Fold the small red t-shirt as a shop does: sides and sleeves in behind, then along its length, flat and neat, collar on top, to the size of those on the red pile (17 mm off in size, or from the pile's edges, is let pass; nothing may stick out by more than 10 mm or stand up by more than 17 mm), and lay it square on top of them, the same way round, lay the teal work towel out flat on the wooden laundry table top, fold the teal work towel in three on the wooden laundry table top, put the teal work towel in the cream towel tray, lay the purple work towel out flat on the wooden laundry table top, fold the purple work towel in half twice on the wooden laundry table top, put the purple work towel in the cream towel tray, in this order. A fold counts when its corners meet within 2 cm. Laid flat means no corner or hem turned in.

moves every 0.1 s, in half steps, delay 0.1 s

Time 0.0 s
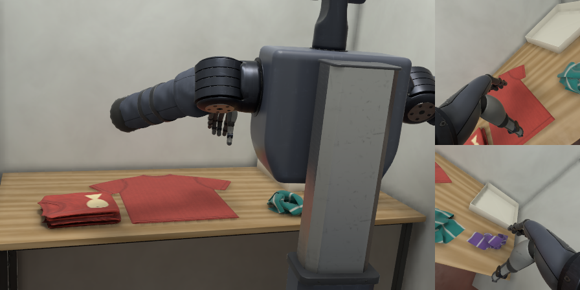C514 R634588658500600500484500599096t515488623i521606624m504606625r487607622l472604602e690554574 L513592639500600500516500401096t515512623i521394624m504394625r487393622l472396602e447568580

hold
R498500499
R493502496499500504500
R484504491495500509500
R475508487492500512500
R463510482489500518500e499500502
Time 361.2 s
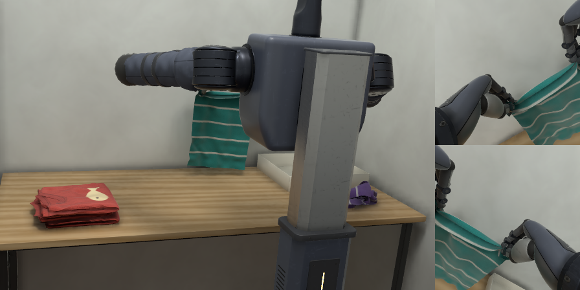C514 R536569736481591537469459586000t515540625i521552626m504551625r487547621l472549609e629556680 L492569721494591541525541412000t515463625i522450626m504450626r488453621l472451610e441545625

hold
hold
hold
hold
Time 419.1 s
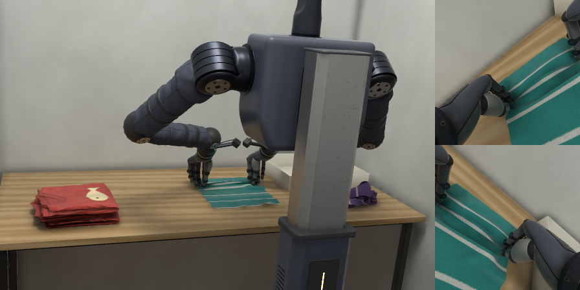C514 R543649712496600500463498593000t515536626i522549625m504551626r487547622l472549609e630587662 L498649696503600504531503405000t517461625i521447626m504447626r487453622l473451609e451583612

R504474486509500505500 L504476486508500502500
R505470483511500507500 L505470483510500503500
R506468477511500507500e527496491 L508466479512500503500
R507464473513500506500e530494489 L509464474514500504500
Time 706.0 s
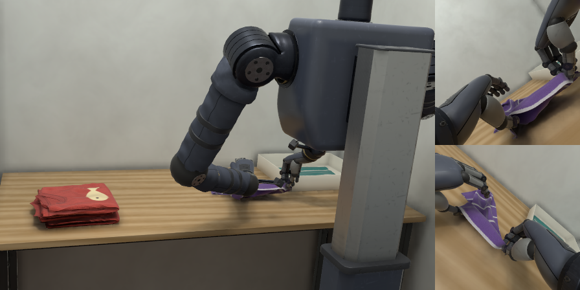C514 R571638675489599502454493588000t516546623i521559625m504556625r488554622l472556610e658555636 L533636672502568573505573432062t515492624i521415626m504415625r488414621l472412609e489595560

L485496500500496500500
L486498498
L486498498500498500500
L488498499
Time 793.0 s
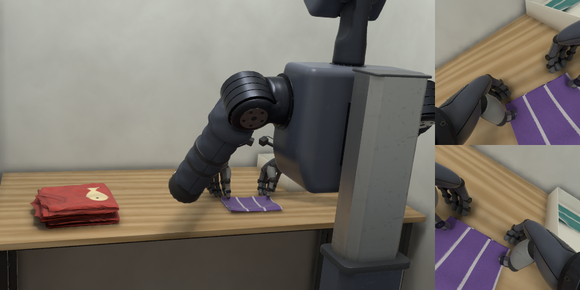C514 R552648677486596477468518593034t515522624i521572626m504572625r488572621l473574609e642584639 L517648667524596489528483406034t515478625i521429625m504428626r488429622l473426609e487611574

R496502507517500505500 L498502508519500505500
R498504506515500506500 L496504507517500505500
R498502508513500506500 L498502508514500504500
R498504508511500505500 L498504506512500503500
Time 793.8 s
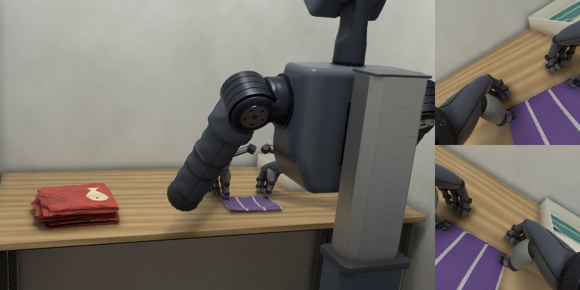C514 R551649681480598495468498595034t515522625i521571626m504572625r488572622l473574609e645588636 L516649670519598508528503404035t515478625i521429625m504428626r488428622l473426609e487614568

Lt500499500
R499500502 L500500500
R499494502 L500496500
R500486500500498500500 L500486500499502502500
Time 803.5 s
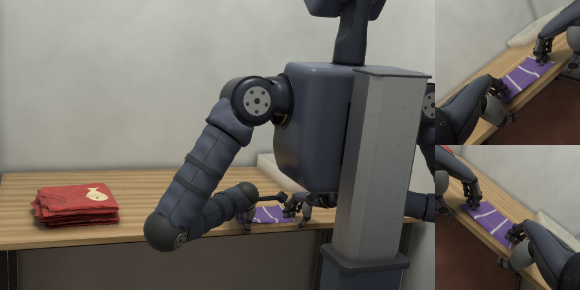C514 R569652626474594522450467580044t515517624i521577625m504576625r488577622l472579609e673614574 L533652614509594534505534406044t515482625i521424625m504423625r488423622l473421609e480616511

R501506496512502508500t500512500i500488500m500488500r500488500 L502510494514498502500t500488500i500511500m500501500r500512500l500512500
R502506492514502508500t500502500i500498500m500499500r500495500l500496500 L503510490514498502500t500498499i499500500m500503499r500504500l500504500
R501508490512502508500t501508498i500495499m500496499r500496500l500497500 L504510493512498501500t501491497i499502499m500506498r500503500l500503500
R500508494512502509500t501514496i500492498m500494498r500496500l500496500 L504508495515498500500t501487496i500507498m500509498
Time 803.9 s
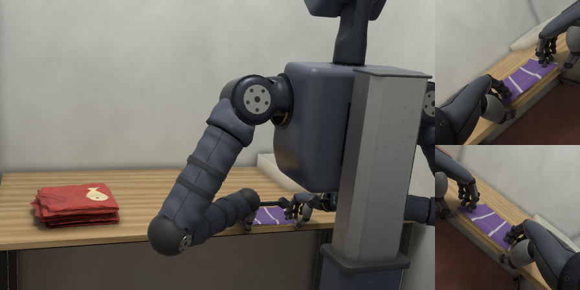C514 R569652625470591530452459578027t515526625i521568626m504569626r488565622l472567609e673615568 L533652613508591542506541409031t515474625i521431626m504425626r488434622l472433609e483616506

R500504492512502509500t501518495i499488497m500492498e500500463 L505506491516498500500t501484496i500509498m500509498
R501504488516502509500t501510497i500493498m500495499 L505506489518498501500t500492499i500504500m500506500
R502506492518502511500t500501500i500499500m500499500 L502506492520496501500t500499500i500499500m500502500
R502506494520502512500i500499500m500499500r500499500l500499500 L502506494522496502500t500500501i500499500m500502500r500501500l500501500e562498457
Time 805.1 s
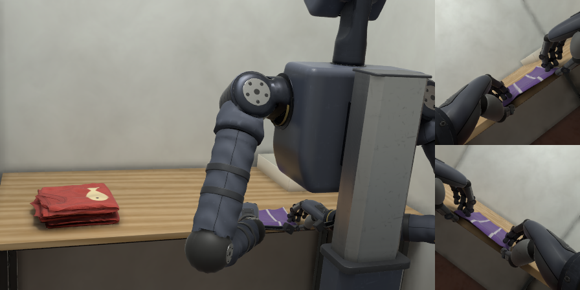C514 R569652622458575552462434565011t516537622i521563625m504564625r488560622l472562609e669614547 L535653611504574567507566425017t515466624i521436626m504433626r488438622l473436609e503615489

Rt500501500 Lt499505501i500501500m500504499
Rt500502500i500496499m500498500r500499500l500499500 L500502500500500500500i500502500m500504499r500503500l500503500
R501504498507502504500t500504499m500497500 L501504496508500500500t500502500i500505500m500507499r500505500l500505500
R502504494516502509500t500506498i500494498m500497499r500499500 L502508494518500503500i500505500r500505500l500506500
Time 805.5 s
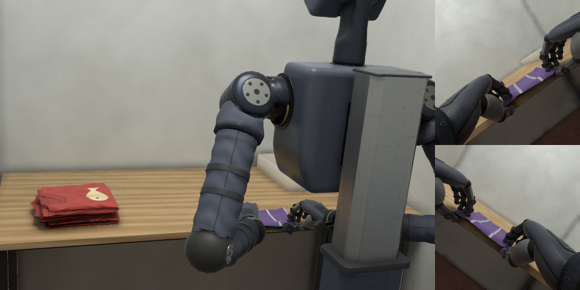C514 R569652622458575552462434565011t516537623i521562625m504564625r488559622l472561609e669614547 L535652611504574567507567426018t515469624i521437625m504435626r488438622l472436609e503615489

R502506492523500515500t500507498i499493498m500496499l500499500 L502508492524500502500i500506499m500501499r500506500l500506500
R502506492527498516500t500507498r500499500 L505508491529500502500i500508499r500505500l500506500
R500502494524498513500 L504504493526500503500t500498500i500504499m500503499r500502500l500501500
R499498496516500511500i500493498m500497499r500499500l501499500 L503500497518500503500t501493498i499506498m500505499
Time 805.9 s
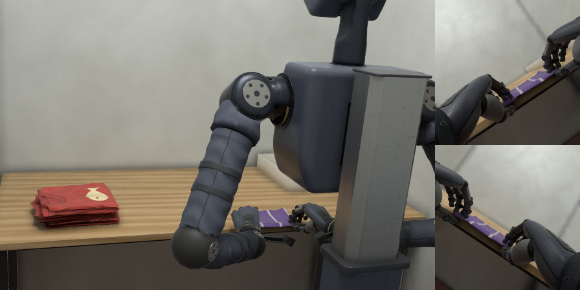C514 R570653621452560564470420552004t516542621i521561625m504561625r488558622l472560609e671614554 L535653610503560580506580440016t515469624i521439626m504436625r487446622l472445609e493615495

R499494498505500505500t500505498r500499500 L502498499t501493498r500500499l500499500
R501494498498500499500t500501500i500495499m500499500r500499500l500499500 L501494498498502499500t501493498i500505498m500503499r500501499
R500494500497500497500t500497501i500498500r500499500l500499500 Lt499500501i500504500m500504500r500505500l500506500
L500496500498500499500t499501502
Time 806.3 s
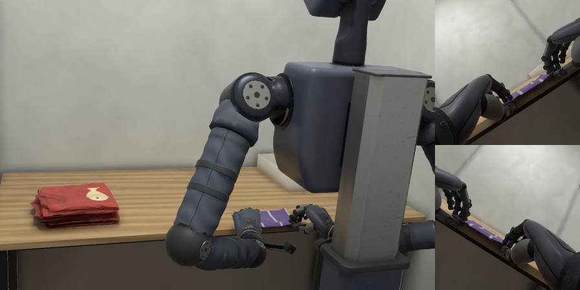C514 R570652620450556566472418549002t516542621i521559625m504559624r488557622l473559609e671614554 L535652609502556583505583444006t516463623i521443625m504440625r488446621l472444609e492615495

Rt500499501r500499500l500499500 Lt499500502i500504501m500504501r500504500l501506500
Lt500496500i500505500m500505500r500504500
Rr500499500 Lt500494500i500507499m500505500
Rt500501500i500498500m500499500r500499500l500499500 Lt500493499i500508498m500507499
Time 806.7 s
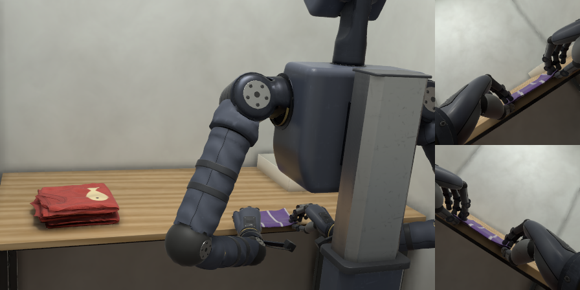C514 R570651620451557565471418550004t515539623i521558625m504559624r488556622l472558609e671614554 L535651609503557582505582443004t515464625i521445626m504444626r487451622l472450610e493615495

Rr500499500 Lt500493500i500505499m500507499
Rt500502499r500499500l500499500 Lt500495498m500503498
Rm500499500r500499500l500499500 Lt500488496i499508497m501505497
Ri500498499 Lt501482494i499511496m501507496
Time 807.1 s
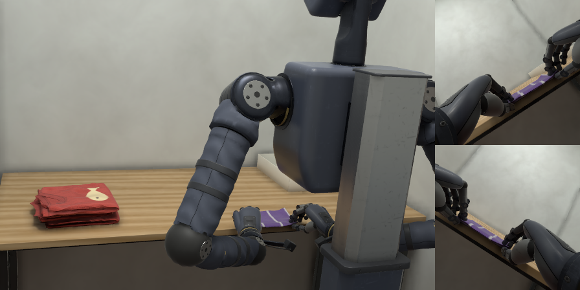C514 R570651620451557566471418550002t515540623i521557625m504558624r488554622l472556609e671614554 L536651609503557582505582443002t515463626i522447626m503445627r487453622l473451610e493615495

Lt501479493i499512496m501508497
hold
hold
R499498502 L500502500498500499500
R499494502 L500498500
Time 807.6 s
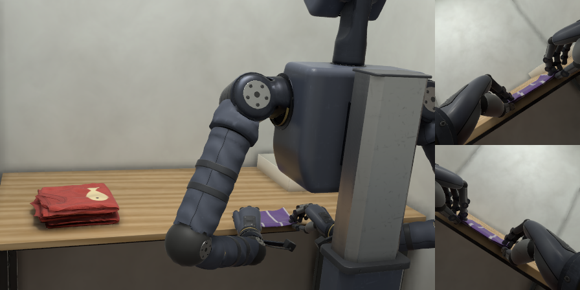C514 R570651620451557566471418550002t515540623i521557625m504558624r488554622l472556609e671614554 L535651609503556582505582443001t516462626i523448626m504446627r487453622l473451610e493615495

R500486500498500499500 L500490500498500499500
R500480500496500499500 L500482500496500499500e511496484
R499474502495500496500 L499474502494500500500e518494478
R499470504493500496500 L498468506492500500500
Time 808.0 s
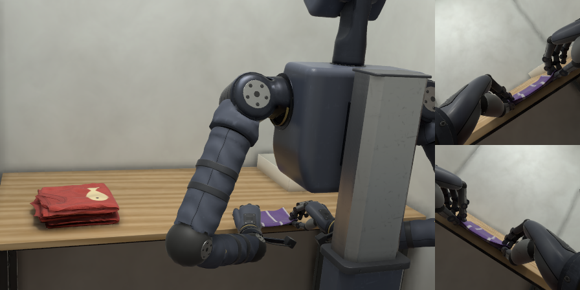C514 R569648620451559564471419552002t515540623i521557625m504558624r488554622l472556609e672613552 L535648609503559581506581441000t516462626i523448626m504446627r487453622l473451610e495614492

R497464512491502495500 L496464514490498499500
R493462517489504493500e476502450 L495462517486496498500
R492462521489502493500e466506449 L495462519486498498500
R495466519489502495500e470508467 L493464519488498499500e561504490
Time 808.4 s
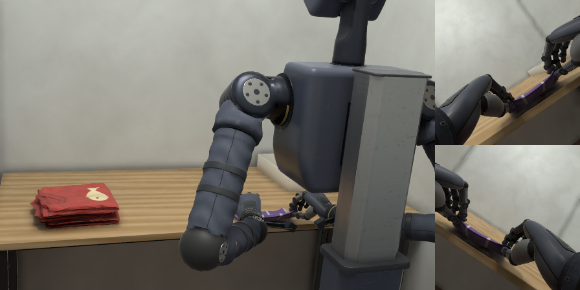C514 R569642623454565561469424557002t515540622i521557625m504558624r488554622l472556609e670613545 L535642612502565576507576435000t516462626i523448626m504446627r487453622l473451610e503614488

R494466523489502495500 L492464523490498499500
R490466528489502493500 L490466530488498499500
R487468532488502492500 L489470532486498498500
R489470532486502492500 L491472533484498498500
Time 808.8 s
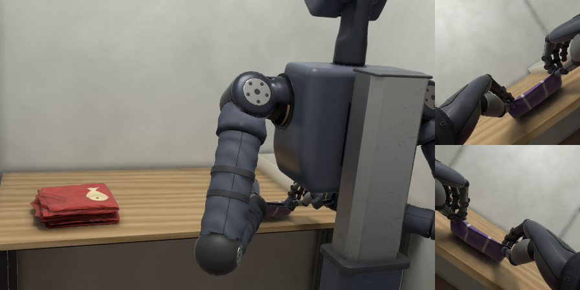C514 R567634627458571556466430563002t515540622i521557625m504558624r488554622l472556609e666616545 L533634617502571571509570429000t516462626i523448626m504446627r487453622l473451610e505616490

R489472532486500492500 L494472531484498498500
R489472532488500492500 L492472531486500498500
R489474534487502494500 L489472534486500498500
R489474534487502494500 L488474536486500498500
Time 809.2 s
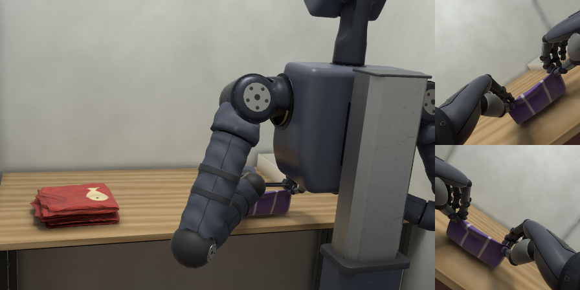C514 R565628635463579548463440571002t515540622i521557625m504558624r488554622l472556609e664620565 L531628624502579561511561421000t516462626i523448626m504446627r487453622l473451610e492621508

R489474534487500494500 L491474535486500496500
R489472534489500495500 L489474534486498496500
R489470532489502495500 L489470532486498498500
R490470528489502495500 L492468529488500499500
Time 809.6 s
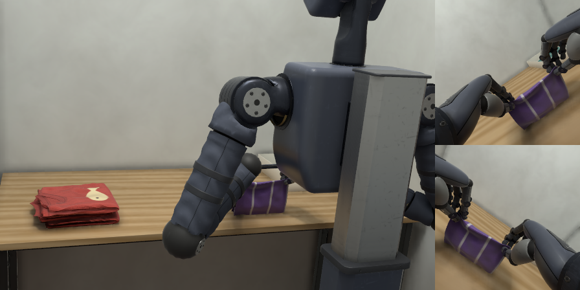C514 R562622642467585541461448576002t515540622i521557625m504558624r488554622l472556609e659622579 L528622631504585553513552415000t516462626i523448626m504446627r487453622l473451610e489623523

R491468526489500495500 L493466527488500497500
R493464525489500495500 L491464525488498497500
R494462523488500497500e469494560 L492462523488498497500
R492462523488502497500 L494462523490500497500
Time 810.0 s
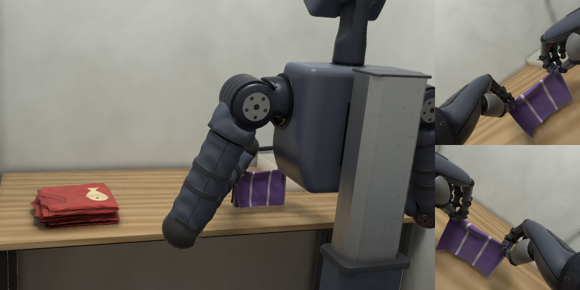C514 R561616647470589535460455580002t515540622i521557625m504558624r488554622l472556609e653622588 L527616636505589546514545412000t516462626i523448626m504446627r487453622l473451610e488623533

R494464521491502495500 L495464519490500497500
R494466515491500495500 L494466515490500499500
R495470511493500496500 L495470511492500500500
R497476510495500496500 L497476510494500498500
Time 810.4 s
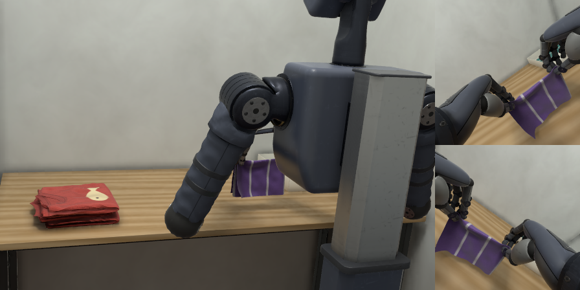C514 R559608651473592527459464584002t515540622i521557625m504558624r488554622l472556609e644620601 L526608640506592538515537408000t516462626i523448626m504447627r487453622l473451610e488621549

R500484508496500499500 L498484508496498499500
R499488504 L499490504496498499500
L499494502
Le493494504
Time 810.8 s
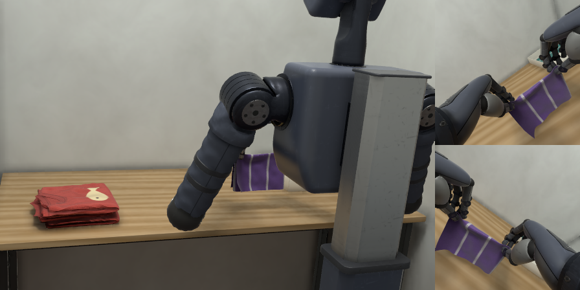C514 R559605653474593525459466585002t515540622i521557625m504558624r488554622l472556609e642619603 L525605642507593535516534407000t516462626i523448626m504447627r487453622l473451610e489621553

hold
hold
hold
hold
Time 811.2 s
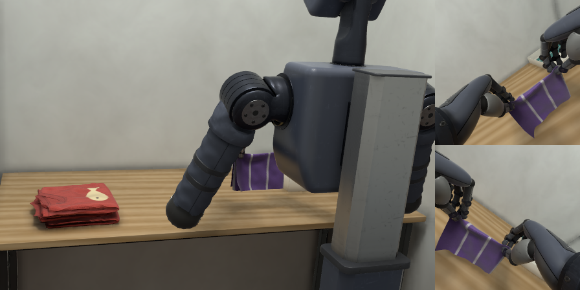C514 R559605653474593525459466585002t515540622i521557625m504558624r488554622l472556609e642619603 L525604642507593535516534407000t516462626i523448626m504447627r487453622l473451610e488620553

hold
hold
hold
hold
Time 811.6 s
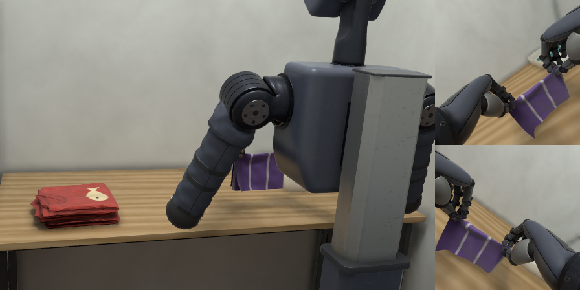C514 R559605653474593525459466585002t515540622i521557625m504558624r488554622l472556609e642619603 L525605642507593535516534407000t516462626i523448626m504447627r487453622l473451610e488620553

hold
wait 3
B502500500
B511500500
R499500502498500499500 B525500501
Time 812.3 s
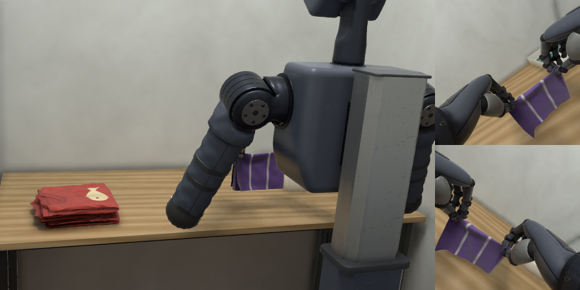C514 R559604653474593525459466585002t515540622i521557625m504558624r488554622l472556609e642619603 L525604642507593535515534407000t516462626i523448626m504447627r487453622l473451610e488620554

B536500506
B536501510
B524501510
B510501505
